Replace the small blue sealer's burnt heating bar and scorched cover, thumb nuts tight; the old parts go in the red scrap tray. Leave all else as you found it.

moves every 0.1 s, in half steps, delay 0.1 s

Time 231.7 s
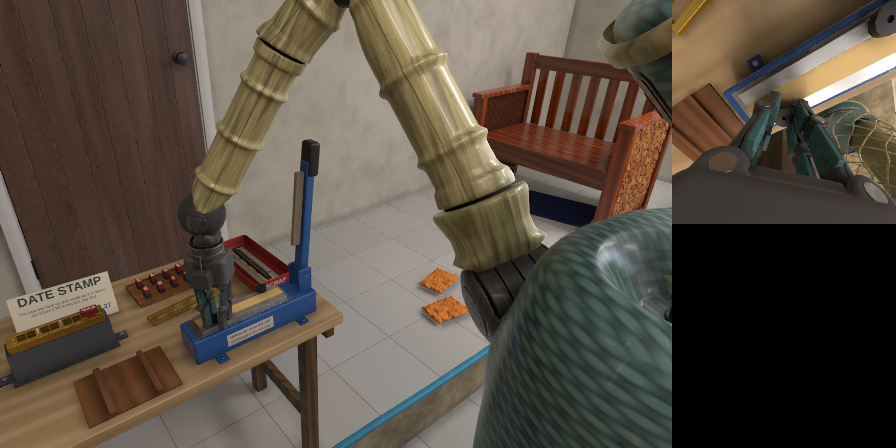C527 R439646441500600499598500478020e506489438

R502498501504604498500
R502498501504606498500e458490408
R502496501503604500500
R502496501504606498500
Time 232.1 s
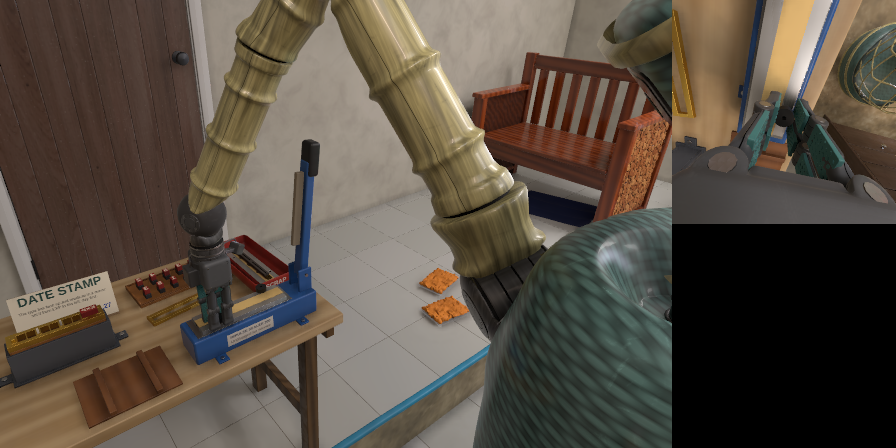C527 R439646441499600499554499416020e499487422

R502496501504606498500
R502496501504608498500
R502496501503606500500
R502496501503606500500
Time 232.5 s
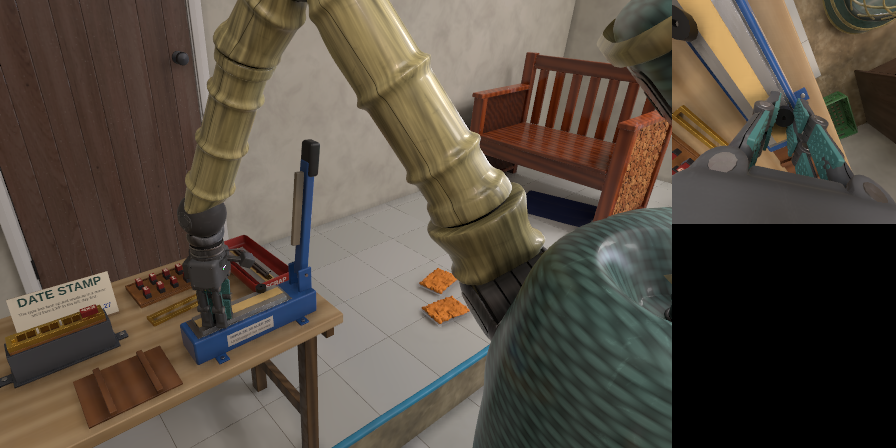C527 R439647441499600499479499402020e492487407

R502494501504608498500e458520401
R502494501504606498500
R502494501504606498500
R502494501504606498500e458538398
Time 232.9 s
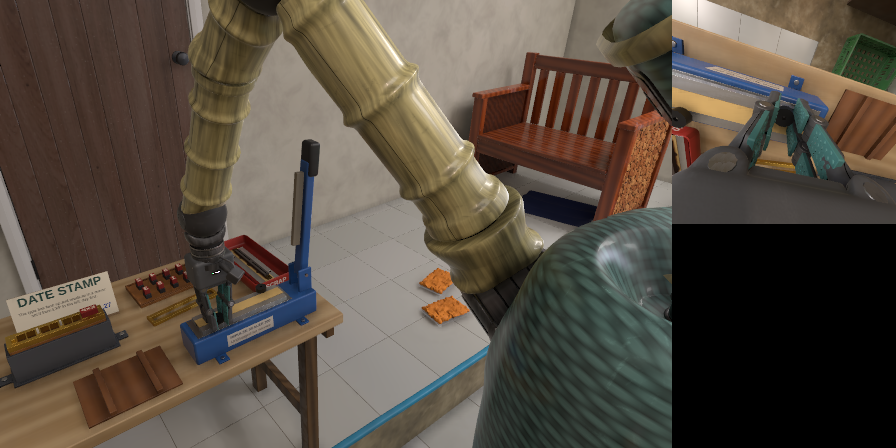C527 R439647441499600499416499446020e485490391

R502494501504606498500
R502494501504606498500
R502492501503606500500e459554404
R502492501503602500500e461556410
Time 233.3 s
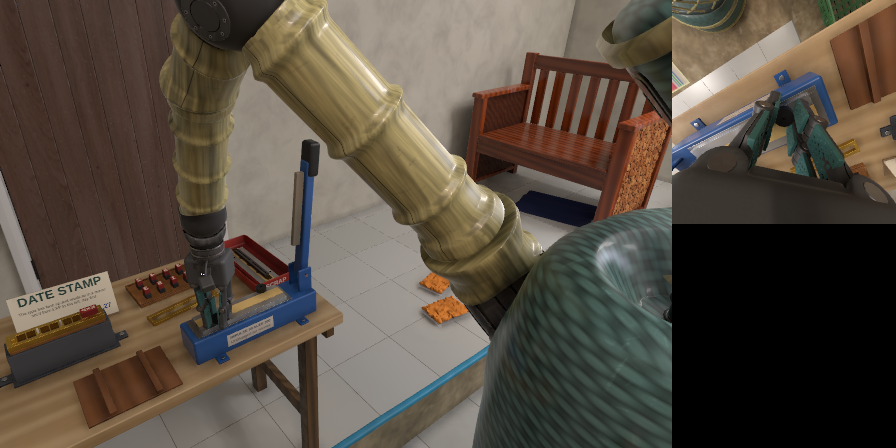C527 R439647441499600499402499520020e478498373

R502492501504578498500e474544434
R502492501504552498500e483530456
R502492501503538500500e488524462
R502492501503536500500e489524465
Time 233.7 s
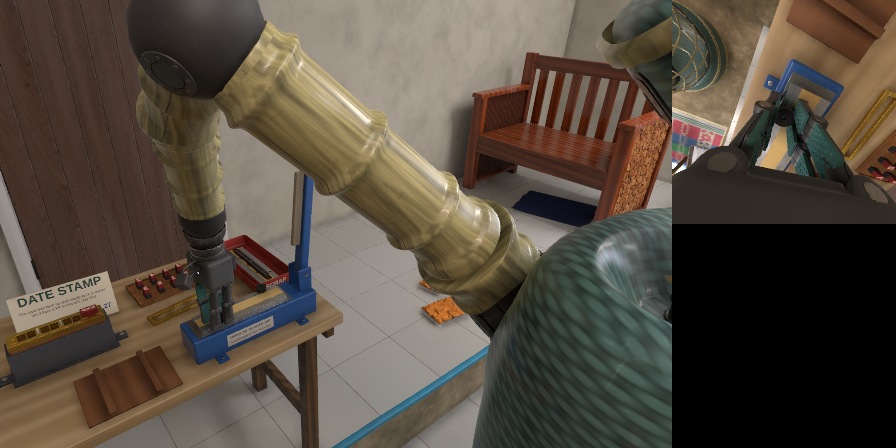C527 R439647441499600499429500570020e472506361

R502492501503536500500e491522469
R500492500503540500500
R500492500503564500500
R500492500503592500500
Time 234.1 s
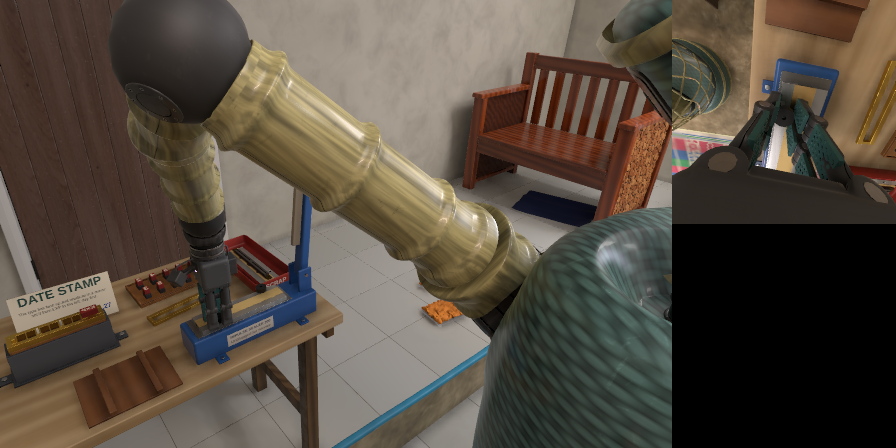C527 R439647441499600499451500587020e469510356

R500490500504604498500e478556442
R500490500504602498500e479556443
R500490500503578500500e484544457
R500490500504552498500
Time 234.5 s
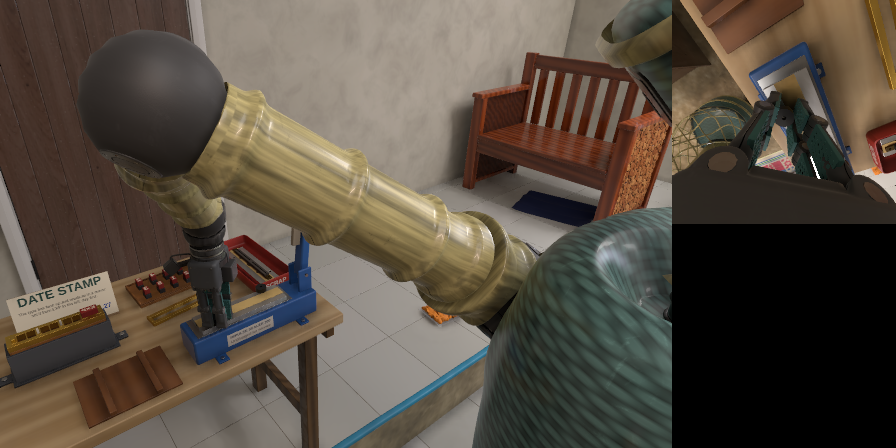C527 R439647441499600499518501598020e465520347

R500490500504538498500
R500490500503536500500
R500490500503536500500
R500490500503538500500
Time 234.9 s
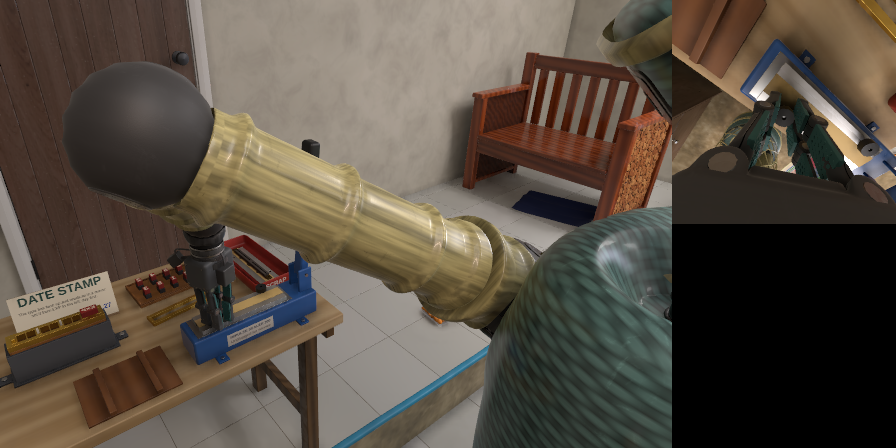C527 R439647441499600499549501587020e463524343

R501490498503552500500e494528474
R501490498503560500500
R500490497501540498500
R501490498502514497500
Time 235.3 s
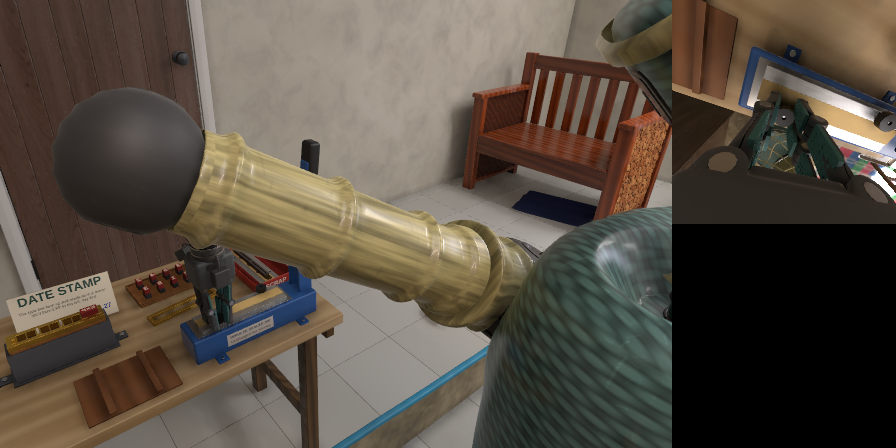C527 R439647441499600499577501564020e462529340

hold
hold
R500490500503498500512
R502490501501490498500
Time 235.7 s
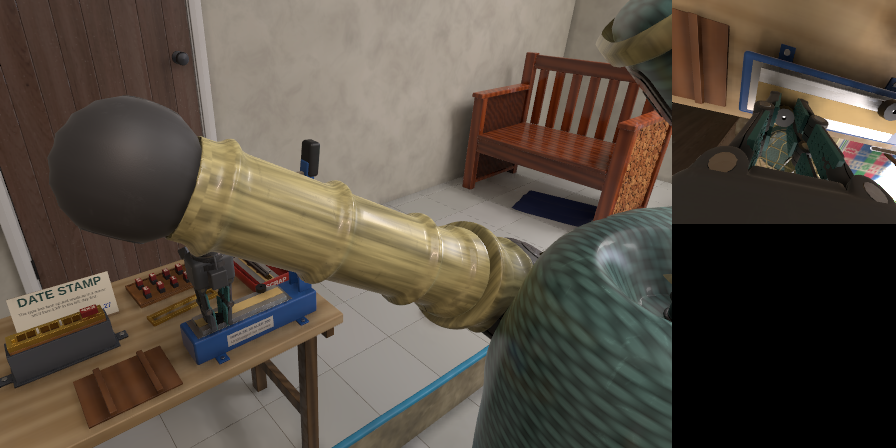C527 R439647441500600499581501559020e462530340

R502490501501458498500
R500498500501426498500e510474517
R502502501500408497500
R502500501498400499500e514460532
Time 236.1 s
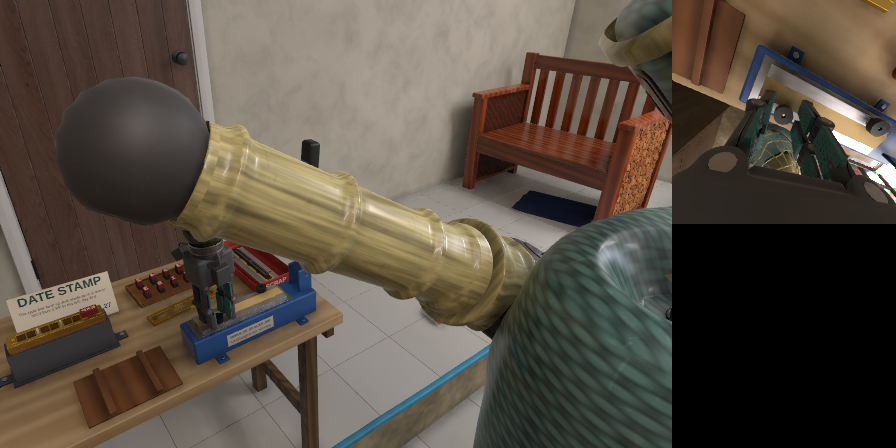C527 R439646442500600500560500580032e463526342

R501500498498394499500
R501500498498396499500
R500500500498396499500e523450546
R502500501498394499500
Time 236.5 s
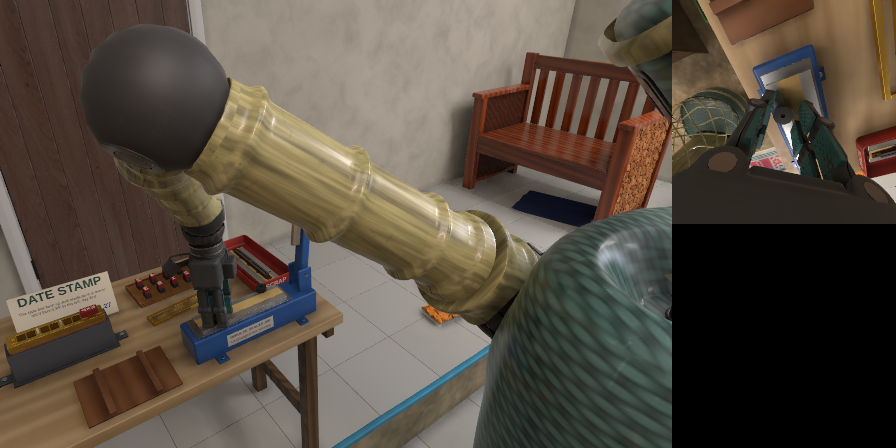C527 R439646441500600500488500599032e467516350

R500500500498396499500e526450553
R500498500498396499500
R500498500500396500500
R500498500500396500500e532452568
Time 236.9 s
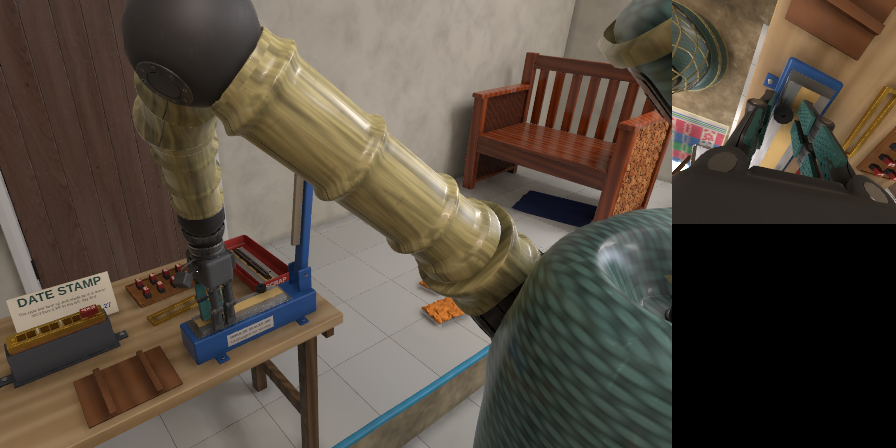C527 R439647442500600500421500561032e472505362

R503500500498396499500
R501500498498396499500
R500500500498396499500
R500498500498396499500e533470573
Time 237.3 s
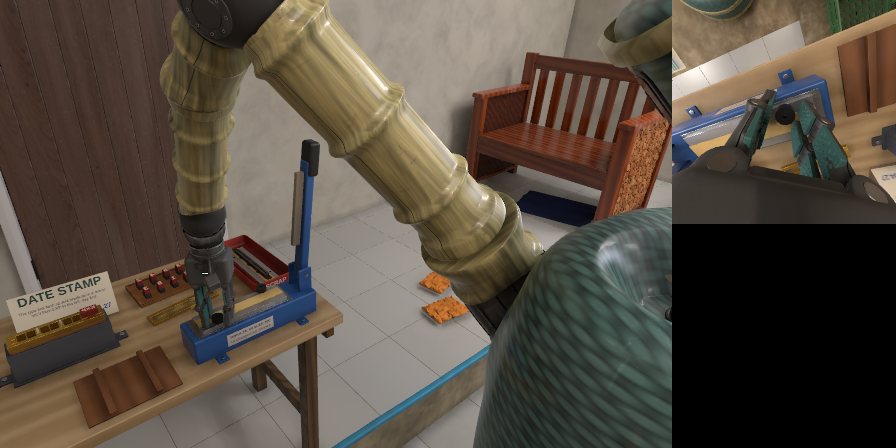C527 R439647442500600500401500488032e480495378

R501500498498396499500
R501500498498396499500
R500500500498398499500
R500500500498396499500
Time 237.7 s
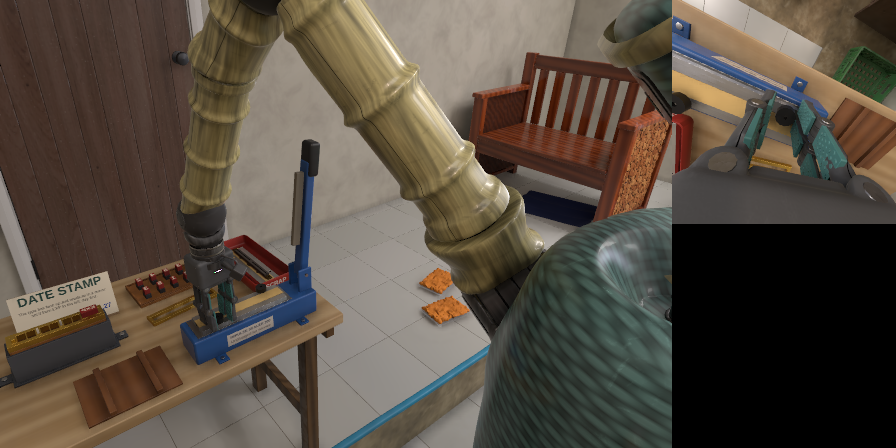C527 R439646442500600500438500421032e487489395

R500500497500396500500
R501498498500396500500
R501498498498396499500
R500500500498398499500e528500567
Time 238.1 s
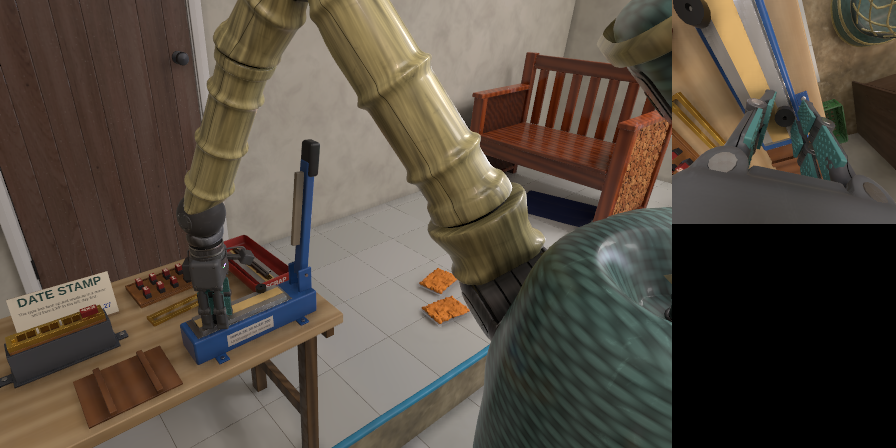C527 R439646441500600500512500401032e494486411

R500500500498398499500
R501500498498396499500
R501500498498396499500
R500502500500396500500
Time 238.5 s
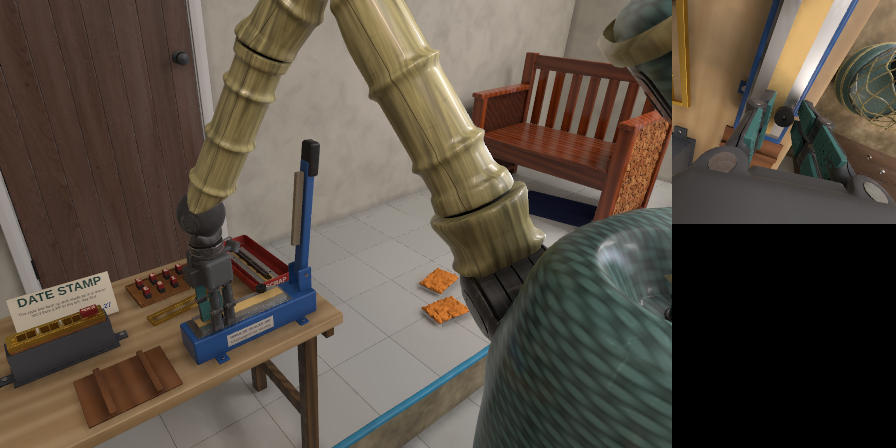C527 R439646442500600500578500438032e501487426

R500502497500396500500
R501502496498396499500
R501502498498396499500
R500502500498400499500e533530578
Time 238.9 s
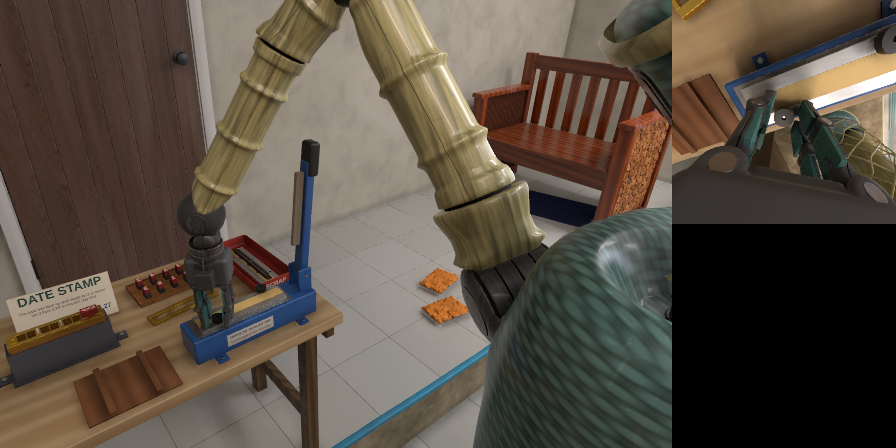C527 R439646442500600500599500511032e508490443

R501502498498412499500
R501502496500428497500
R502502497500458497500
hold
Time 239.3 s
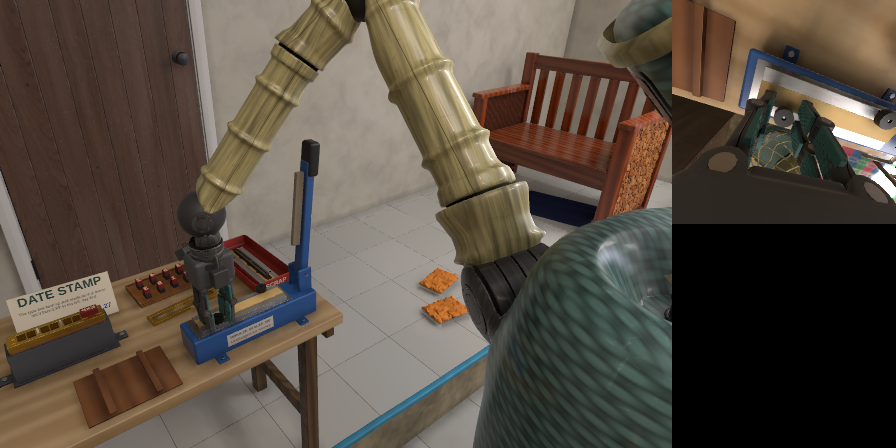C527 R439646442500600500571500570032e514496457

hold
R501502498500504500481
R503502500500512500500
R503502500501542498500
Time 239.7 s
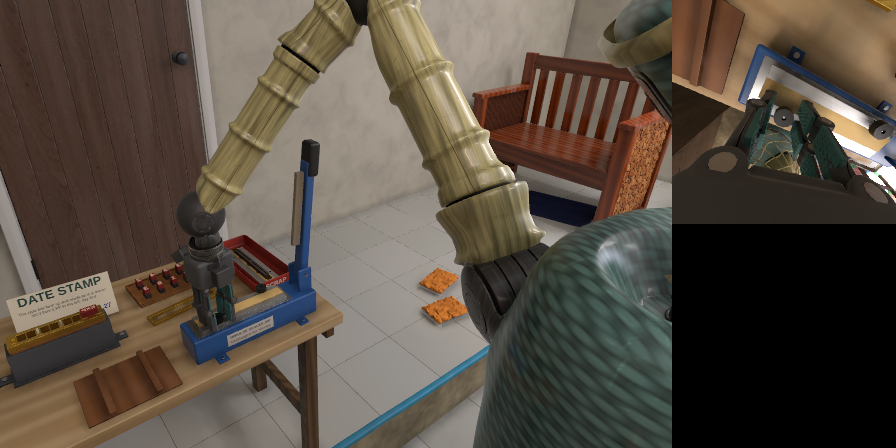C527 R439646442499600500567500574032e515497459

R503502500501576498500
R501502498501596498500
R498500499500476500500
R500500500501436498490
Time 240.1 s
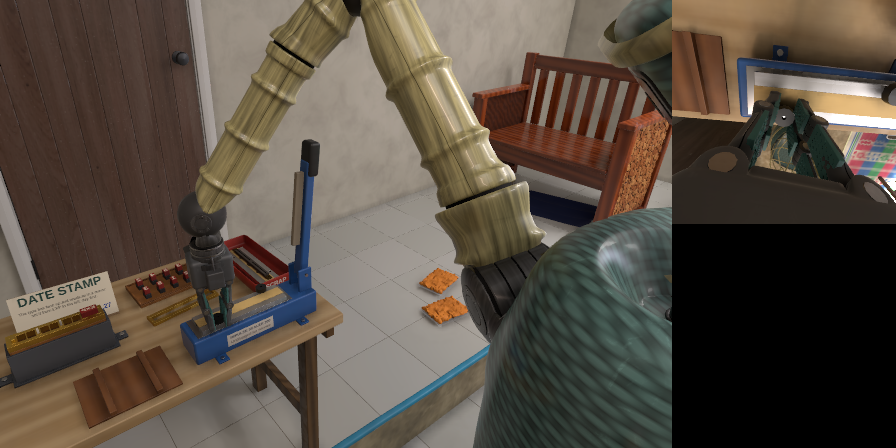C527 R439646441499600499593501537021e511493449

R502500501
R500500497
R500500497
R498500499500504500500
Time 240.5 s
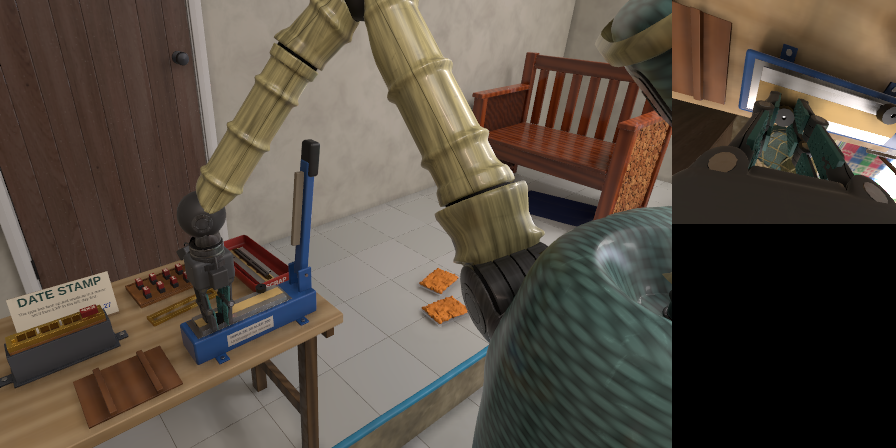C527 R439646441500600500579500562020e514495456

R500500500500512500500
R500500500500520500500
R500500500500524500500
R500500500501522498500
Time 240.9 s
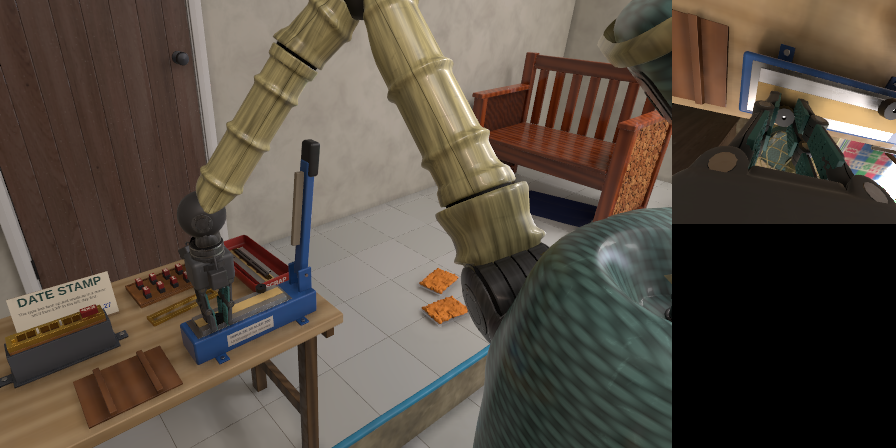C527 R439646441499600500583501556020e513495454

R500500500501514498500
hold
hold
R500498500501504498500
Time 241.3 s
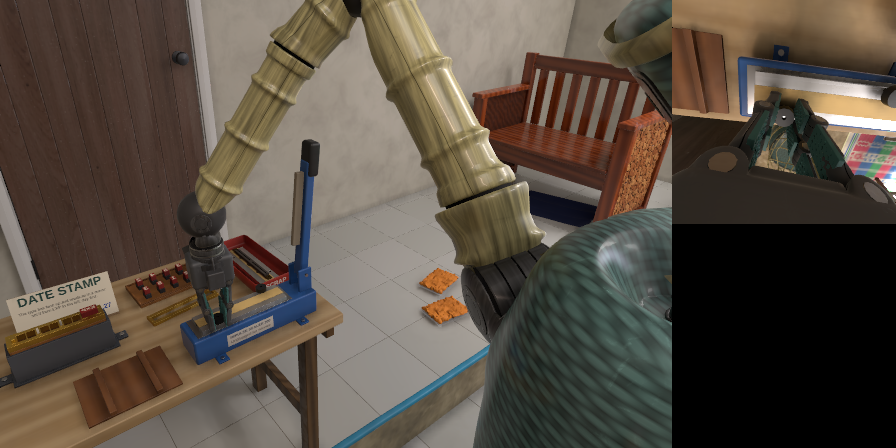C527 R439646441499600500588501547020e512494452

R502498501501512498500
R502498501503542500500
R502498501503574500500
R502498501501596498500
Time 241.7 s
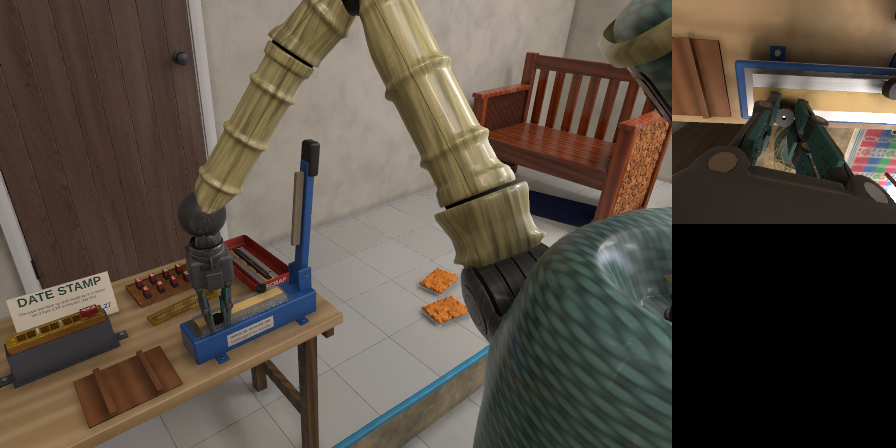C527 R439646441499600500594501535020e511492448

R502498501503600500500
R500500500500492500500
hold
hold
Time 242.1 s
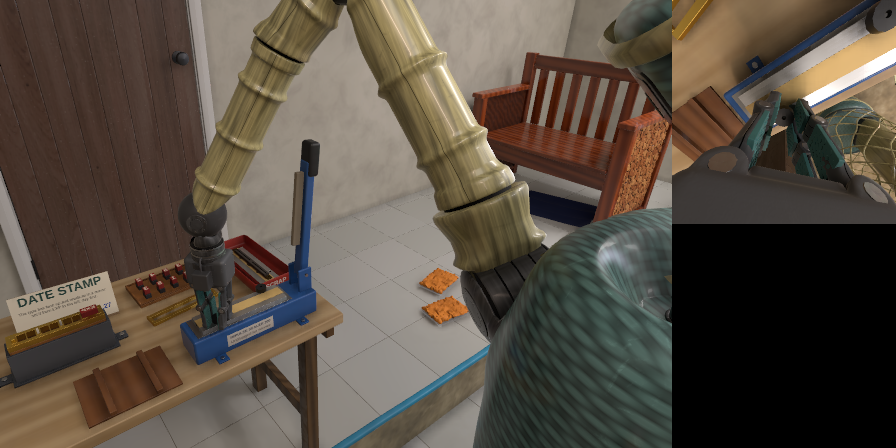C527 R439646441499600500600501495020e508489441

hold
hold
R500500500501510498500
R500500500502518497500
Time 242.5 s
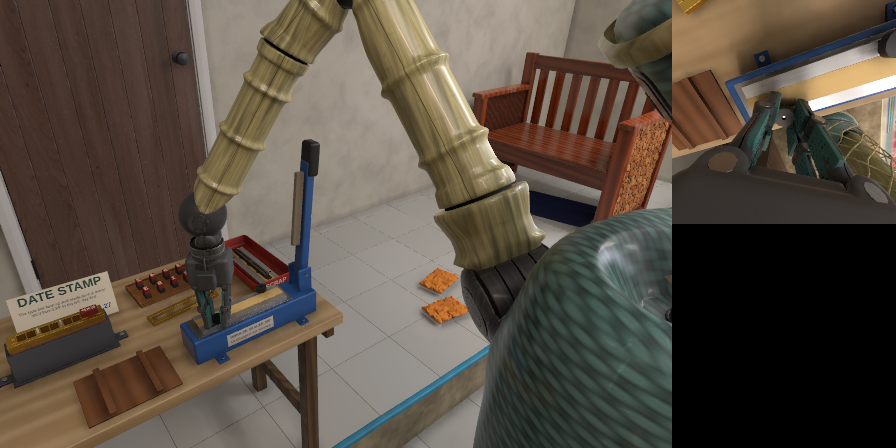C527 R439646441499600499600501505020e508490443

R500500500502524497500
R502498501501524498500
hold
R502498501501506498500
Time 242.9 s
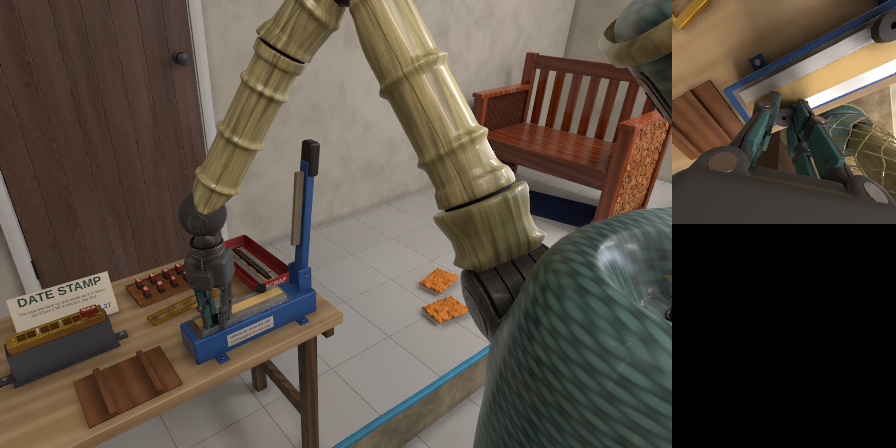C527 R439646441499600499600501491020e507489440

hold
hold
R502500501501502498500
R503500502501510498500
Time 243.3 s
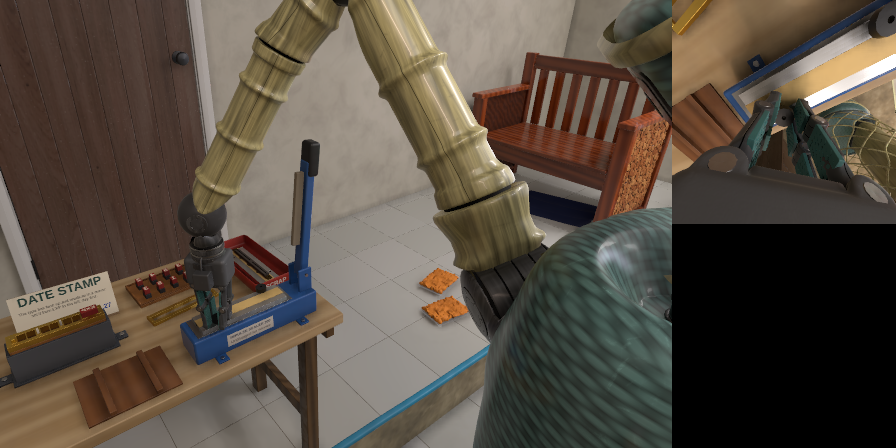C527 R439646441499600500599501488020e507489439

R503500502501542498500
R503500502501578498500
R501500498500500500500
hold
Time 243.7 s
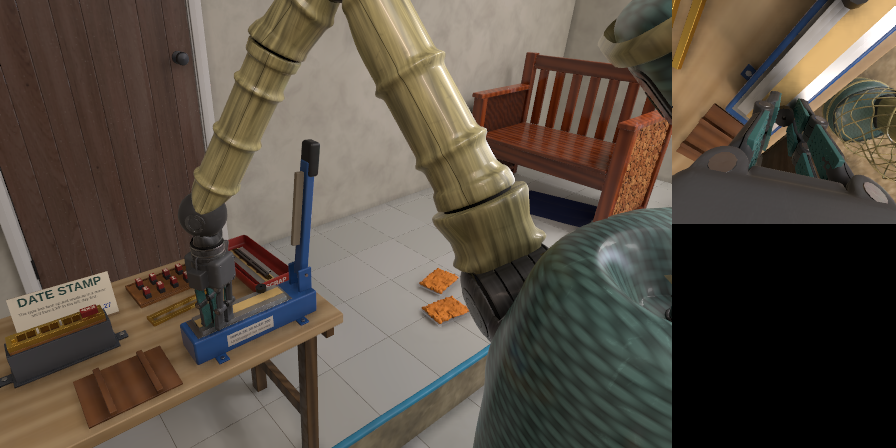C527 R439646441499600499591501459020e504488433

R502500501
hold
hold
hold
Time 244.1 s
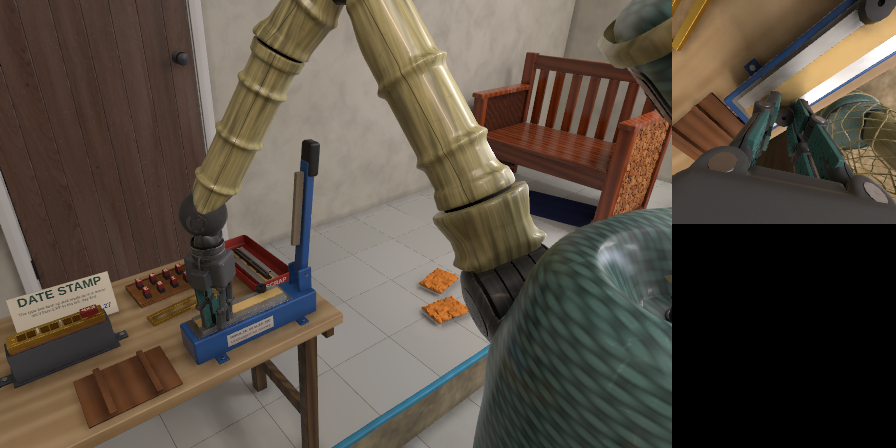C527 R439646441499600499597501476020e506489437

R500500500501510498500
R500498500502520497500
R500498500502524497500
R502498501502522497500
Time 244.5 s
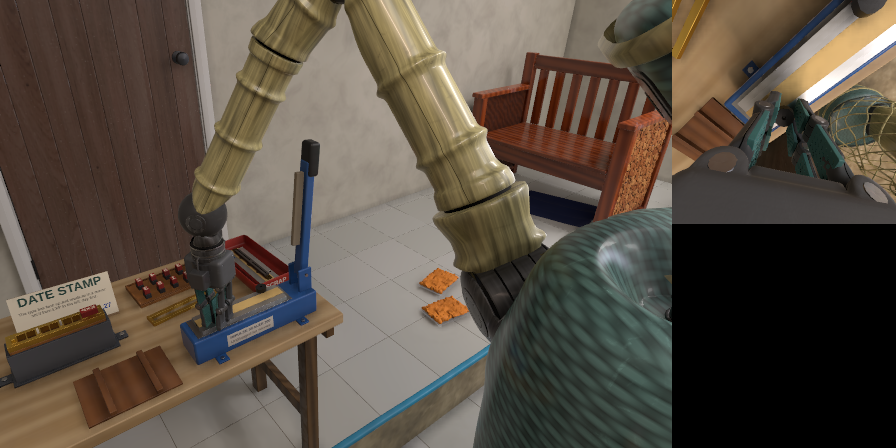C527 R439646441499600499594501467020e505488435

R502498501502514497500
hold
hold
R502498501501504498500
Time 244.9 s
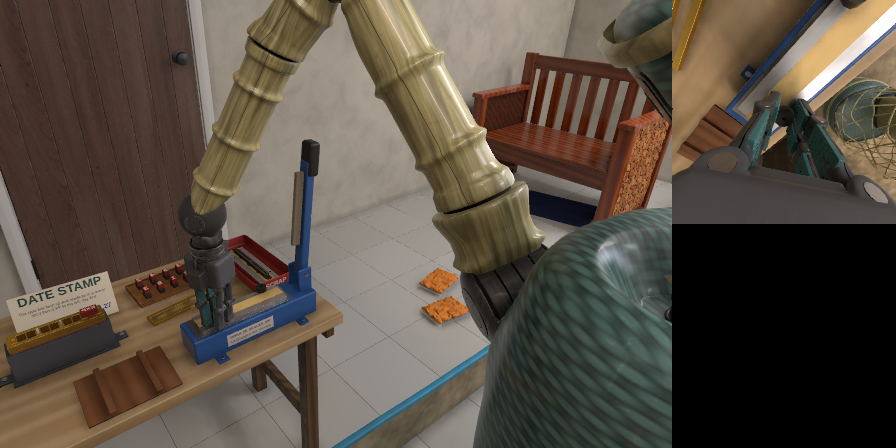C527 R439646441499600500591501460020e504488433

R502498501501510498500
R502498501501540498500
R502498501501568498500
R501500498500492500500
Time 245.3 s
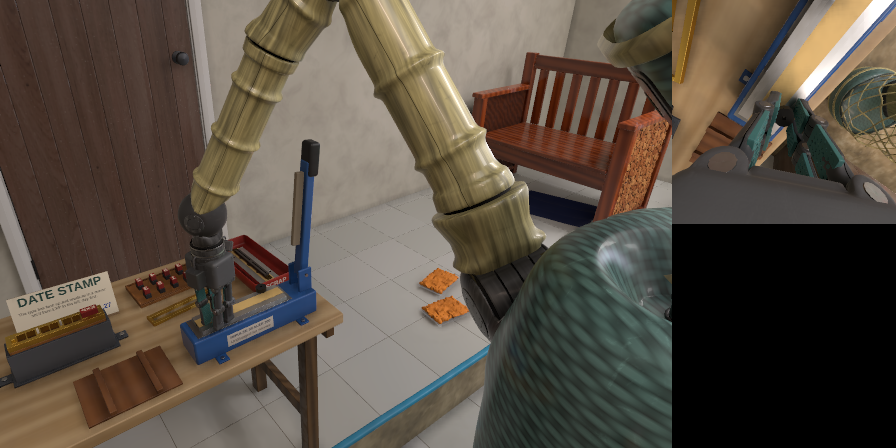C527 R439646441499600499582501443020e503487431

hold
hold
hold
hold
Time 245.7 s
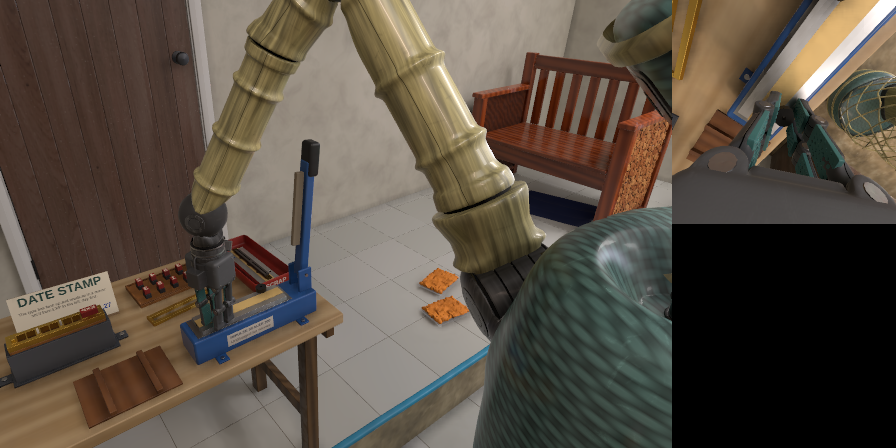C527 R439646441499600499588501452020e504487432

R500500500501508498500
R500498500502518497500
R500498500502524497500
R500498500502524497500
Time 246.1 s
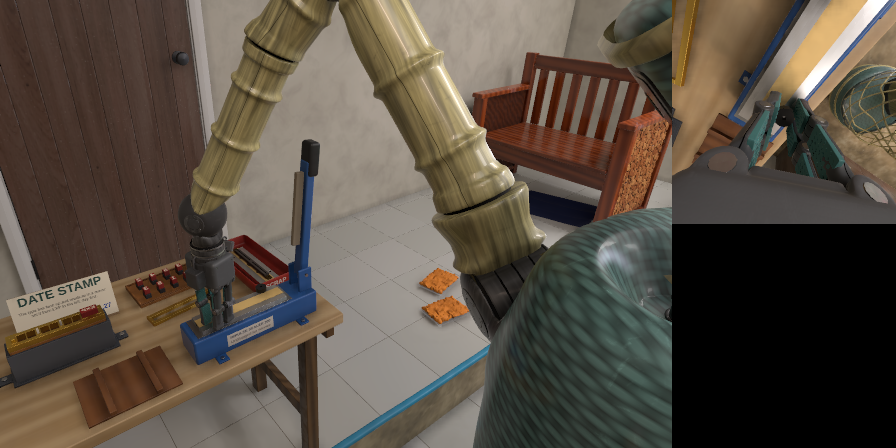C527 R439646441499600500583501445020e503487430

hold
R500498500502506497500
hold
hold
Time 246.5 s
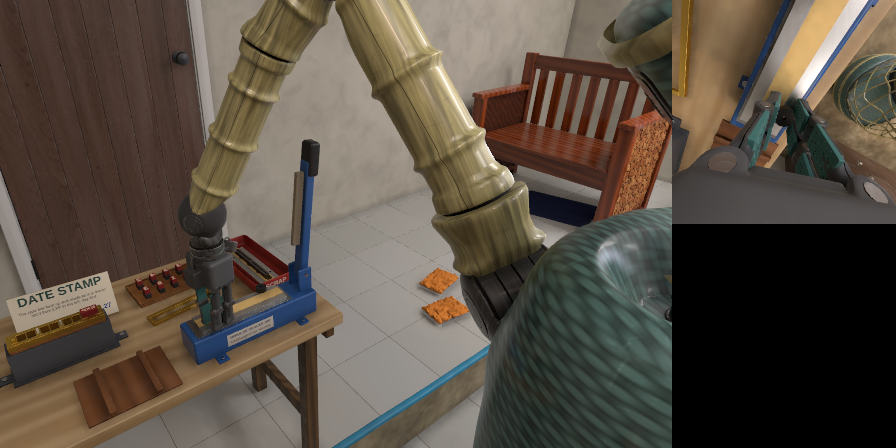C527 R439646441499600500578501438020e502487428

R500498500501514498500
R500498500501526498500
R500498500502532497500
R500498500502534497500
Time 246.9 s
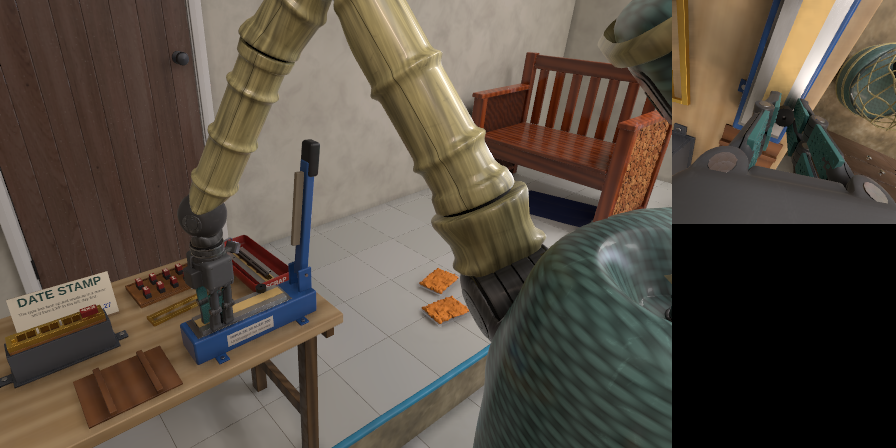C527 R439646441499600500571501430020e501487426

R500498500502536497500
R502498501502536497500
R502498501502534497500
R502498501501532496500
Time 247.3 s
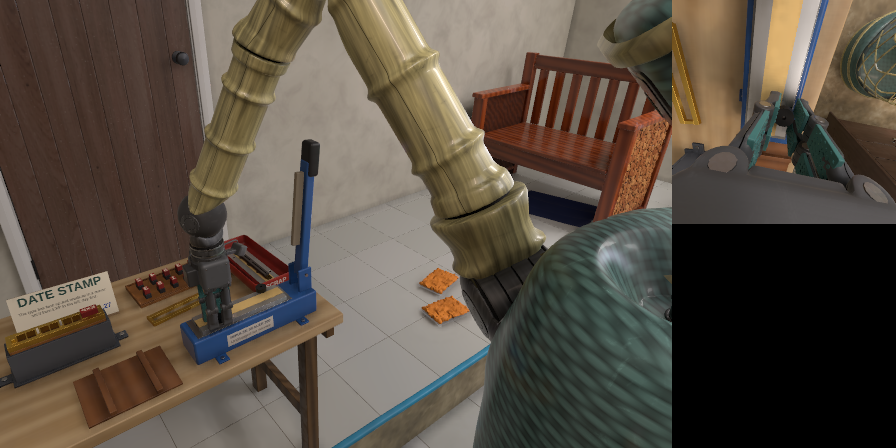C527 R439647441499600500552500415020e499486422

R500498500501522496500
hold
hold
R502498501501514498500
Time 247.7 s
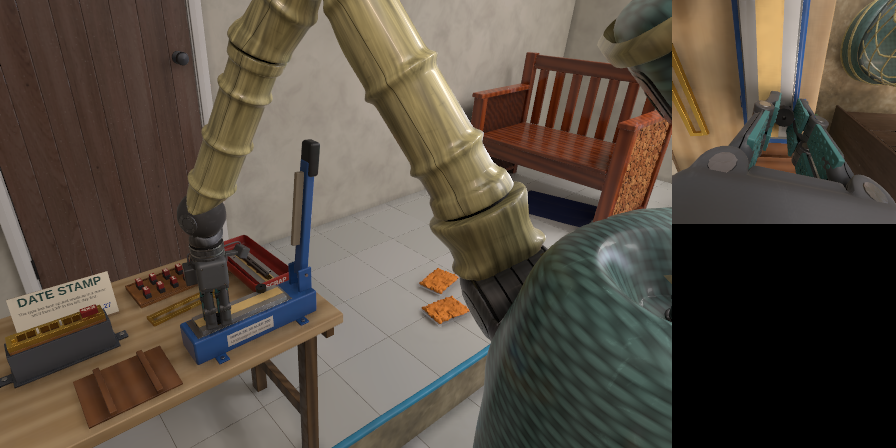C527 R439647441500600500542500409020e498486419

R502498501501528498500
R502498501501532498500
R500498500500534497500
R502498501500534497500
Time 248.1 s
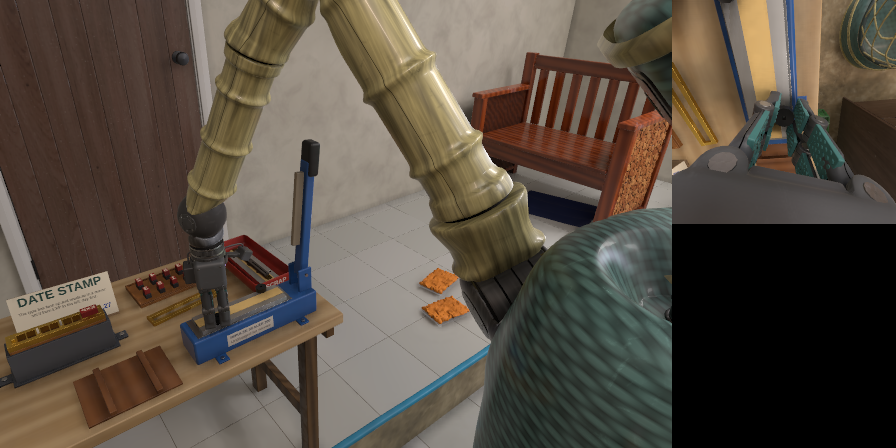C527 R439647441499600500525500403020e497486416

R502498501500534497500
R502498501500534497500
R502498501501532498500
R502498501500522497500
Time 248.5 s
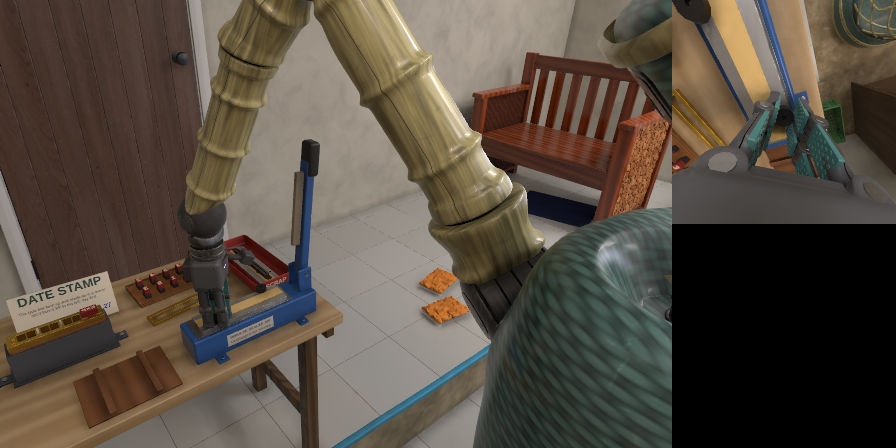C527 R439647441499600500502500400020e495487412

hold
hold
R502496501502514497500
R502496501501528498500
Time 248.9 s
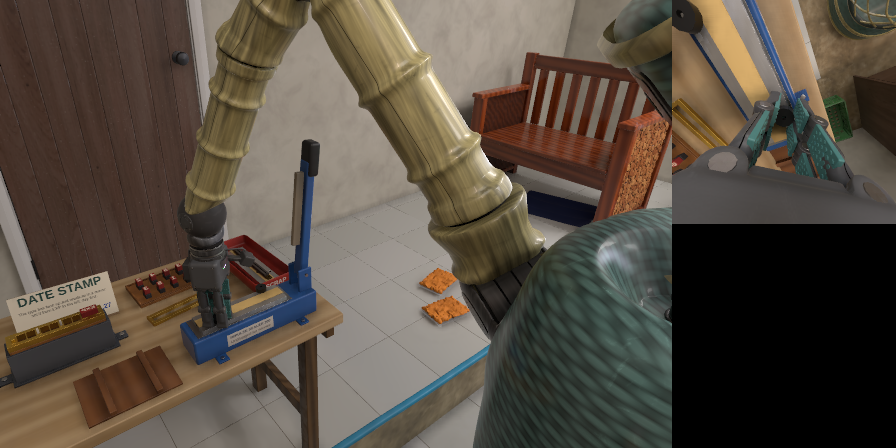C527 R439647441499600499495499400020e494487410

R500496500500534497500
R502496501501534496500
R502496501502534497500e480506459
R502496501501536498500
